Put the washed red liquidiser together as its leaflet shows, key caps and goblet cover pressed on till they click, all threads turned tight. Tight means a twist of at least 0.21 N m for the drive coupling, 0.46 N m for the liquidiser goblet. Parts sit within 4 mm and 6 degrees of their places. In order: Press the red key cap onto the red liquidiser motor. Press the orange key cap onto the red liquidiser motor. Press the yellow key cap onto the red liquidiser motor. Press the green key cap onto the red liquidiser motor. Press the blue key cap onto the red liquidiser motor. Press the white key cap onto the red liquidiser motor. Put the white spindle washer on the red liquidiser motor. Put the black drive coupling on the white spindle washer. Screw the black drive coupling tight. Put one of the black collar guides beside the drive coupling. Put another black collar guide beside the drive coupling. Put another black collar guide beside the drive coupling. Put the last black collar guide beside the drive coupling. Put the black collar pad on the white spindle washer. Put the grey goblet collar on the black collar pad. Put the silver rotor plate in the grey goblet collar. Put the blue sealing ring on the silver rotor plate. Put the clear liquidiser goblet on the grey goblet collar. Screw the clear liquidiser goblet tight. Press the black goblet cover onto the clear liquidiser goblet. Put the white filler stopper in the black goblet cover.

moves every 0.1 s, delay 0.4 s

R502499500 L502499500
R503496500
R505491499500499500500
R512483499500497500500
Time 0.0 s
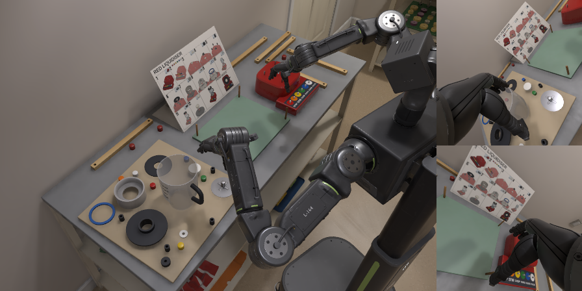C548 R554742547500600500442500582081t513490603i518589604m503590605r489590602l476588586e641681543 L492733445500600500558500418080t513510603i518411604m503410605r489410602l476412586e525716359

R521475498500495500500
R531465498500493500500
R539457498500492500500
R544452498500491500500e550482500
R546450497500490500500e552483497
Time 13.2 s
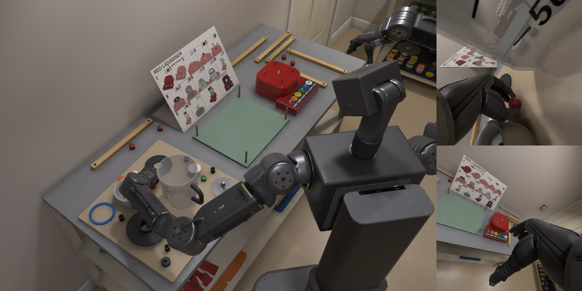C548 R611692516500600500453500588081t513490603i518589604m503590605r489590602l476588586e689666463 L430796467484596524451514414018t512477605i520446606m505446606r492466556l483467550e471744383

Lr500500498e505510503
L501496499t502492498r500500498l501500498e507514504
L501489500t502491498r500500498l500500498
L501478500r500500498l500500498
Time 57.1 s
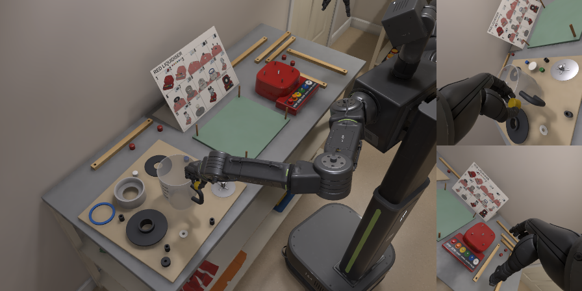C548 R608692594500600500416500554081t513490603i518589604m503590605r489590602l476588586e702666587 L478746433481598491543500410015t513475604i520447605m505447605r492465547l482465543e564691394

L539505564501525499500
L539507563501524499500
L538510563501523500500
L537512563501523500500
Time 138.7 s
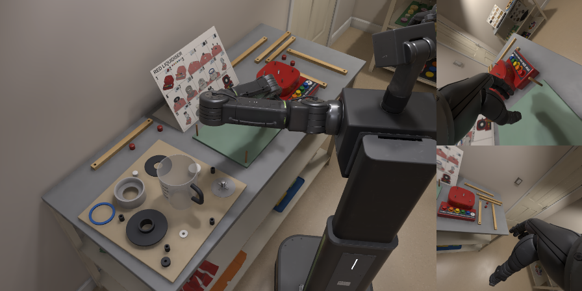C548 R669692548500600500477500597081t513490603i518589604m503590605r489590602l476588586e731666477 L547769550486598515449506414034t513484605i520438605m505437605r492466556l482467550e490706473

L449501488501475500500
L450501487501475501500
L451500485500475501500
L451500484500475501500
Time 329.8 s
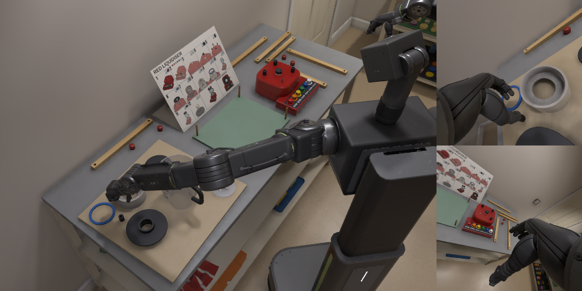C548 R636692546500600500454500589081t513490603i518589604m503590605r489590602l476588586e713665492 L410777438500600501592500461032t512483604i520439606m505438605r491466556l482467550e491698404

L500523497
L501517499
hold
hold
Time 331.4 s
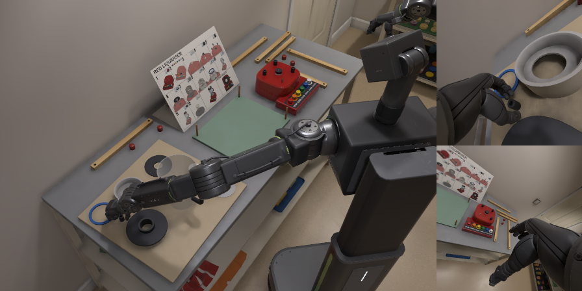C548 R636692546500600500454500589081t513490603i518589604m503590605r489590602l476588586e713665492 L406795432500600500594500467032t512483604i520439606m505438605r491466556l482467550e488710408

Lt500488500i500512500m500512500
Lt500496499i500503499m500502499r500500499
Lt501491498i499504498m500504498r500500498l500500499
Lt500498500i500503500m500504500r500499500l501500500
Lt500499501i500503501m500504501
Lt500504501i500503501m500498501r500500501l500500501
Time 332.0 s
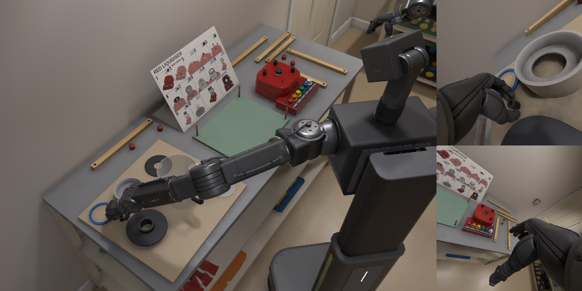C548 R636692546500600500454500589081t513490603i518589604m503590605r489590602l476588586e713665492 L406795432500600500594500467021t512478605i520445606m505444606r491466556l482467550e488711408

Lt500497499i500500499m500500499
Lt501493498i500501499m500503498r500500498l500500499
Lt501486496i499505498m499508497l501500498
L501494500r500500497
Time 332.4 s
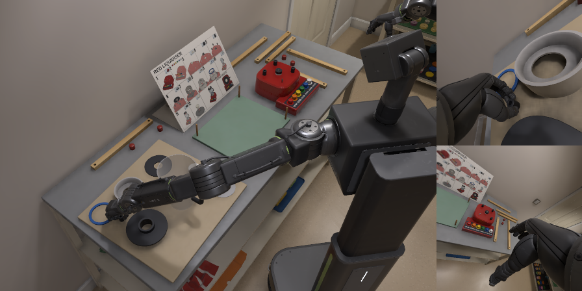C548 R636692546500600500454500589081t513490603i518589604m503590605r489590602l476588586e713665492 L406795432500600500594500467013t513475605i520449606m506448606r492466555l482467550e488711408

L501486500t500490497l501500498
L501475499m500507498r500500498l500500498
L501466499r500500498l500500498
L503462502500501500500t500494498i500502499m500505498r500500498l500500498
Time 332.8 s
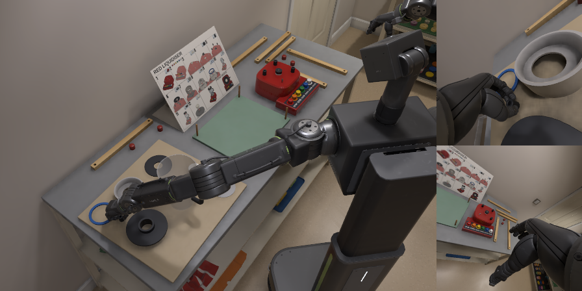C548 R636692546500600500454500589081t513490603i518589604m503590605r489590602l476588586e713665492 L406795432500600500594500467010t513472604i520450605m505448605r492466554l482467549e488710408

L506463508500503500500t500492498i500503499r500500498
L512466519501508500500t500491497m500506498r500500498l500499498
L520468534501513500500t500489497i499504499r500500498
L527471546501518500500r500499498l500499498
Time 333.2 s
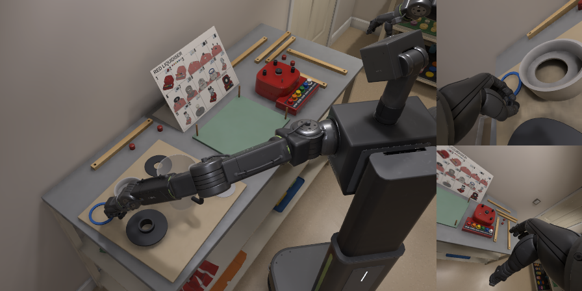C548 R636692546500600500454500589081t513490603i518589604m503590605r489590602l476588586e713665492 L406789432500600500594500467009t513472604i519451605m505448605r492466552l482467547e489706406

L532475556500521500500m500507497
L534479560500522500500r500499499l500499499
L536482562501523500500
L537484562501524499500
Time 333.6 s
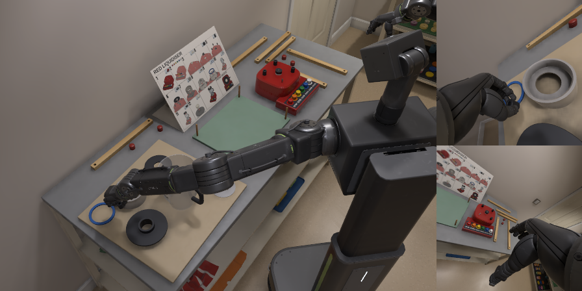C548 R636692546500600500454500589081t513490603i518589604m503590605r489590602l476588586e713665492 L410777439500600500591500458009t513472604i520451605m505448606r492466549l482466544e491696403

L538485562501524499500t499490497r500499499
L539486562501523499500
L540488562501523500500
L542489561501522500500
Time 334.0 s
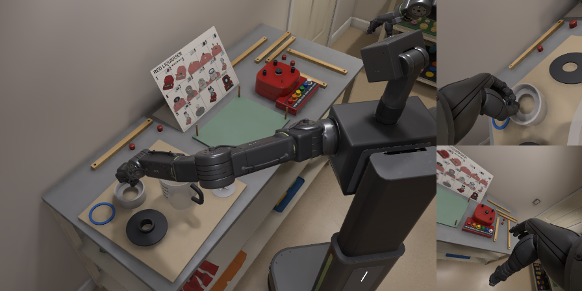C548 R636692546500600500454500589081t513490603i518589604m503590605r489590602l476588586e713665492 L419771456500600499580500440009t513472604i519451605m505448605r492465548l482465543e492693404

L543490560501522500500
L545491559501522500500
L545492558500521500500
L547493556500521500500
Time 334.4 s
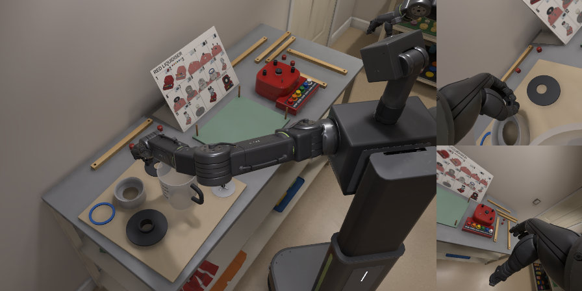C548 R636692546500600500454500589081t513490603i518589604m503590605r489590602l476588586e713665492 L431767475500600500563500422009t512472604i519451605m505448605r492464547l482465543e490693406

L548495556500520499500
L549496554501520499500
L550496554501520500500
L551497552501520500500
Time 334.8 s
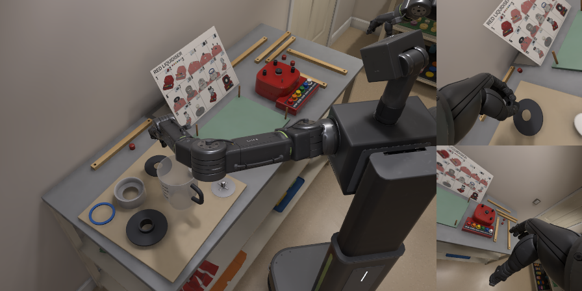C548 R636692546500600500454500589081t513490603i518589604m503590605r489590602l476588586e713665492 L445764495500600500542500409009t512472604i519451605m505448605r492464547l482465543e487695412

L553497552501520500500
L553497550501519500500
L554498550501519500500
L555498548500519500500
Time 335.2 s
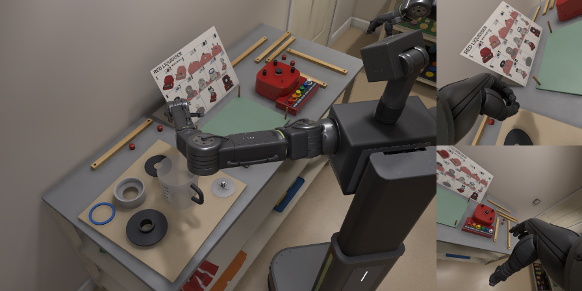C548 R636692546500600500454500589081t513490603i518589604m503590605r489590602l476588586e713665492 L462763515500600500518500402009t512472604i519451605m505448605r492464547l482465543e483701423

L557499548500520500500
L558499547501520500500
L558499546501520500500
L559499544501519500500
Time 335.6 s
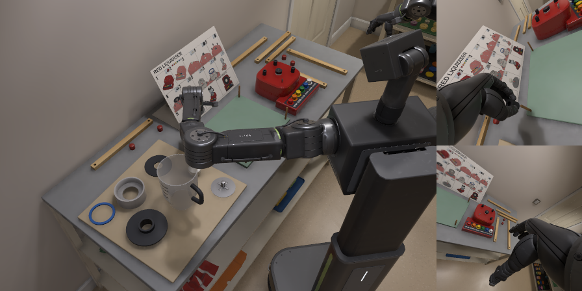C548 R636692546500600500454500589081t513490603i518589604m503590605r489590602l476588586e713665492 L479762531500600500496500400009t512472604i519451605m505448605r492464547l482465543e481708436

L559499543500519500500
L559499543500519500500
L559500543501520500500e521517558
L560499542501520500500e525514558
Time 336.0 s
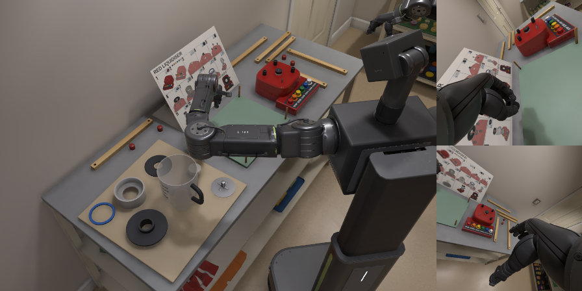C548 R636692546500600500454500589081t513490603i518589604m503590605r489590602l476588586e713665492 L497762546500600500474500403009t512472604i519451605m505448605r492464547l482465543e482716453

L561499542501520500500e529510557
L561498541501519500500e534509557
L561499540501519500500e539507557
L561499540501519500500e544504556
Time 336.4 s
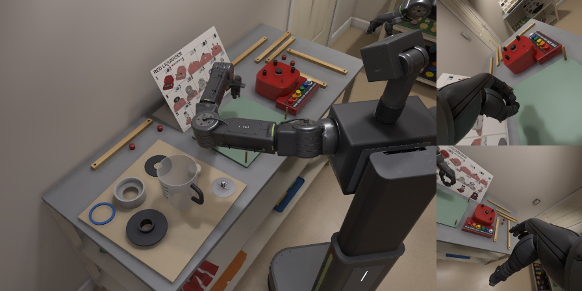C548 R636692546500600500454500589081t513490603i518589604m503590605r489590602l476588586e713666492 L516763560500600500454500411009t512472604i519451605m505448605r492464547l482465543e488722471

L562499540501520500500
L561499539501520500500
L561499539501519500500
L556499535501517500500
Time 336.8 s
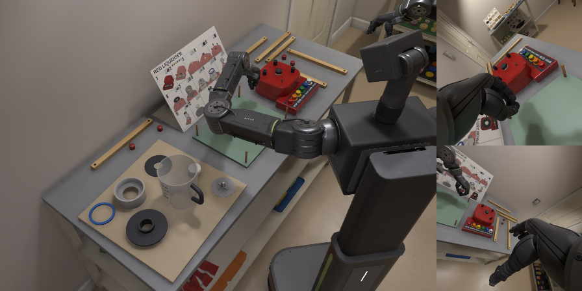C548 R636692546500600500454500589081t513490603i518589604m503590605r489590602l476588586e713666492 L535763574500600500436500423009t512472604i519451605m505448605r492464547l482465543e500724489

L548500530501515500500
L535503520501511501500
L520508511
L508509504
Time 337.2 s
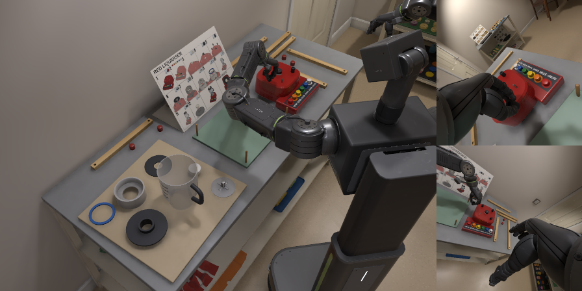C548 R636692546500600500454500589081t513490603i518589604m503590605r489590602l476588586e713666492 L552763585501600500422500437009t512472604i519451605m505448605r492464547l482465543e514724501

L501507501
hold
hold
hold
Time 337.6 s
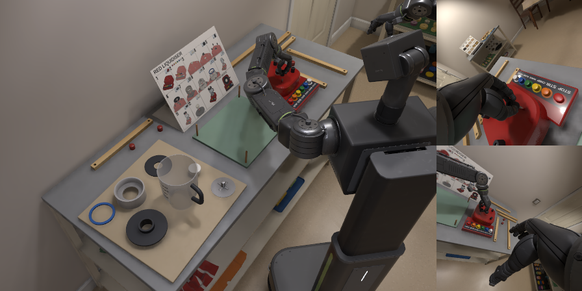C548 R637692546500600500454500589081t513490603i518589604m503590605r489590602l476588586e713666492 L566763594500600500414500449009t512472604i519451605m505448605r492464547l482465543e531722511

hold
hold
hold
L499499497
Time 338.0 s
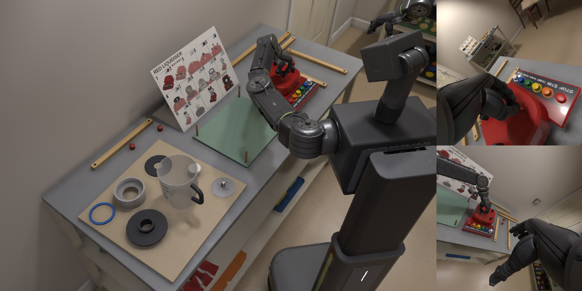C548 R636692546500600500454500589081t513490603i518589604m503590605r489590602l476588586e714666492 L566765594500600500414500449009t512472604i519451605m505448605r492464547l482465543e532723512

L498499497t501490496i500502499m500508496r499499500
hold
hold
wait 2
L500504498
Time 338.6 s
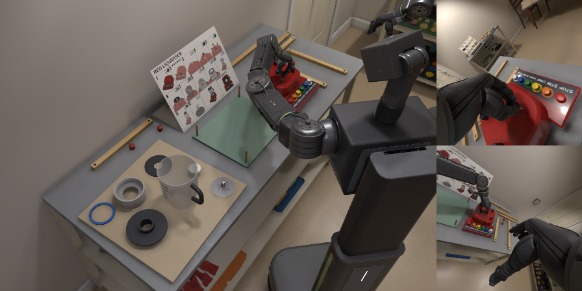C548 R636692546500600500454500589081t513490603i518589604m503590605r489590602l476588586e714666492 L566765594500600500414500449009t513472604i520451605m505449605r491464547l482465543e532723511

L501509498
L501512498
L501513498
L500512498
L500512498
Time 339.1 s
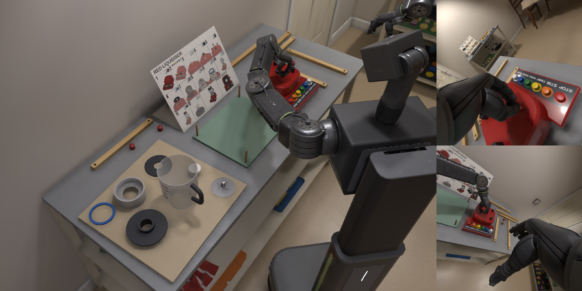C548 R636692546500600500454500589081t513490603i518589604m503590605r489590602l476588586e714666492 L566766594500600500414500449009t513472604i520451605m506449605r491464547l482465543e532723511

L500511498
L500511498
hold
hold
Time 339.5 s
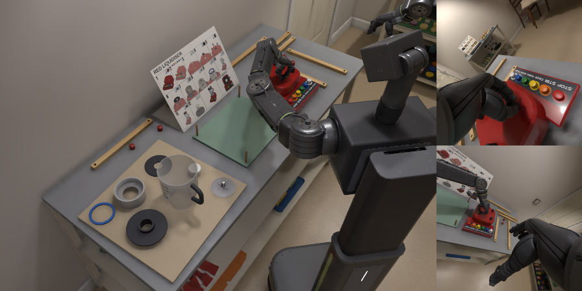C548 R636692546500600500454500589081t513490603i518589604m503590605r489590602l476588586e714666492 L566770594500600500414500449009t513472604i520451605m506449605r491464547l482465543e533725511

hold
Lt499492498m499505498
Lt500497500i500501500m500502500
Lt500501500i500499500m500499500
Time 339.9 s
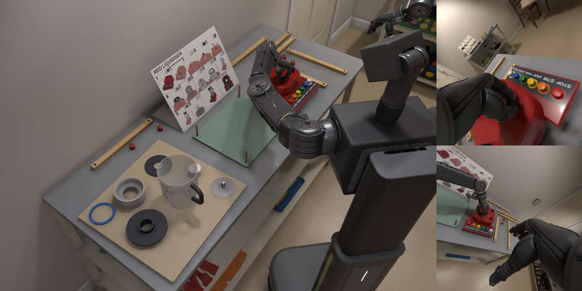C548 R636692546500600500454500589081t513490603i518589604m503590605r489590602l476588586e714666492 L566774594500600500414500449009t513472604i520451604m506449605r491464547l482465543e534727511

Lt500501500i500498500
Lt500502500i500497500m500498500
Lt500502500i500497500m500497500
Lt500505500i500494500m500495500r500501501l500501501
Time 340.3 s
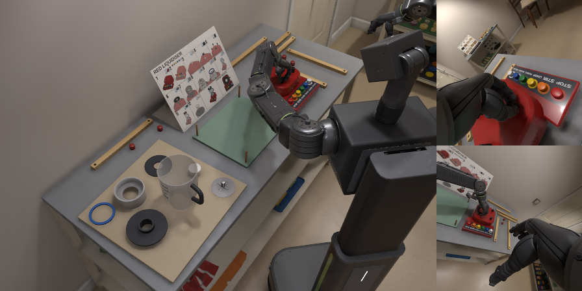C548 R636692546500600500454500589081t513490603i518589604m503590605r489590602l476588586e713666492 L566774594500600500414500449012t513474604i520451605m506448605r491464547l482465543e534727511

Li500494500m500495500r500500503l500500502
Li500495501r500501504l500501503
Ll501502503
Lr501502504l501502504
L500493499r500501504
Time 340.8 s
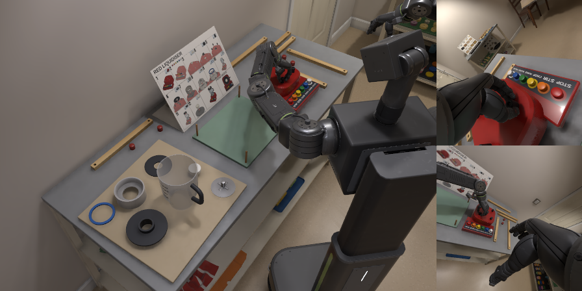C548 R636692546500600500454500589081t513490603i518589604m503590605r489590602l476588586e713666492 L566774594500600500414500449018t513476604i520447605m506445605r491464547l482465543e534727511

L500487499r500501503l500500503
L500478498
L499473498i500499500r500500501
L499474498
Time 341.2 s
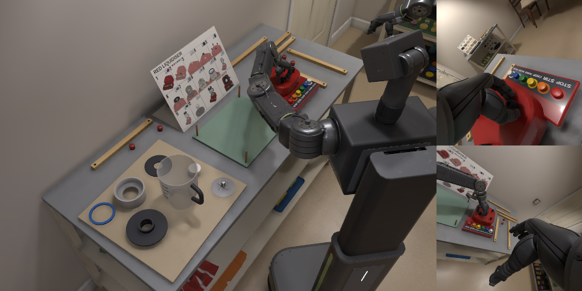C548 R636692546500600500454500589081t513490603i518589604m503590605r489590602l476588586e714666492 L566774594500600500414500449025t513479604i520442605m506442605r491465552l482467547e534727511

L499479498
L499487498
L500493498
hold
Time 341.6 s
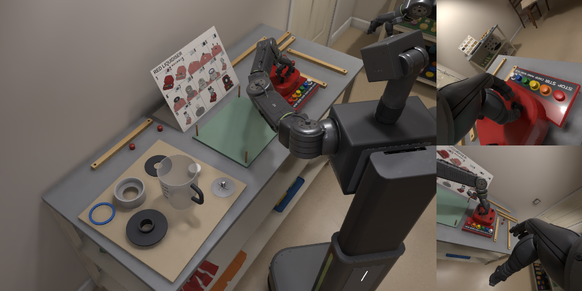C548 R636692546500600500454500589081t513490603i518589604m503590605r489590602l476588586e714666492 L566769594500600500414500449025t513479604i520442606m506441605r491466555l482467550e533725511

hold
hold
hold
Lt500504501i500496501m499503498
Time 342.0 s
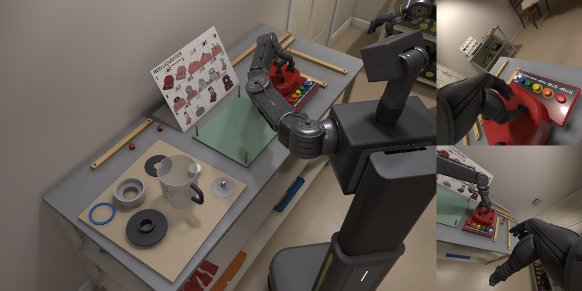C548 R636692546500600500454500589081t513490603i518589604m503590605r489590602l476588586e714666492 L566763594500600500414500449025t513479604i520441606m506441605r491466555l482467550e532722511

Lt499513502i498486502m499514489
Lt499523501i495476500m499522473
Lt500526498i494476497m500516468
Lt501519497i495484496m501507474
Lm501501484
Lt500504499
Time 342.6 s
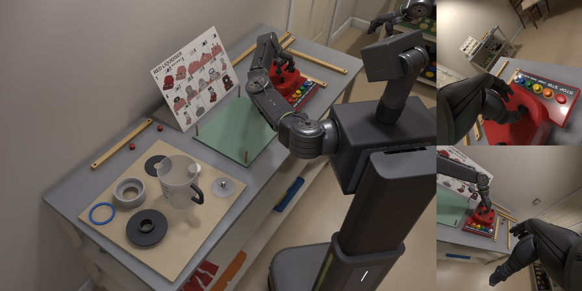C548 R636692546500600500454500589081t513490603i518589604m503590605r489590602l476588586e714666492 L566763594500600500414500449037t512492606i518427608m504456593r491466555l482467550e532722511

Lm500500495
Lm500500498
hold
hold
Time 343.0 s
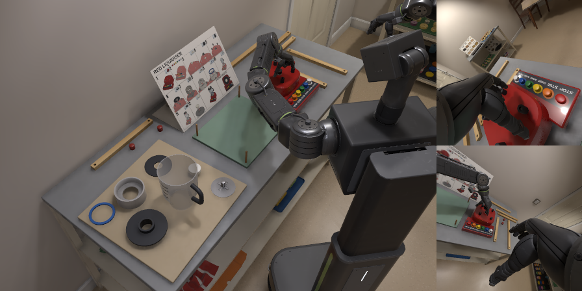C548 R636692546500600500454500589081t513490603i518589604m503590605r489590602l476588586e714666492 L566763594500600500414500449060t513510603i513411604m505463565r491466555l482467550e532722511

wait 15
L497497496500499500500t500496501i500509500e496496499
L494496494500497500500t500492500i499516492
L486497488500491500500t500489496i500517487
L478500481500486499500t500488490
L471502474500481499500t500488487
L466504469500478499500t500493497i500502499
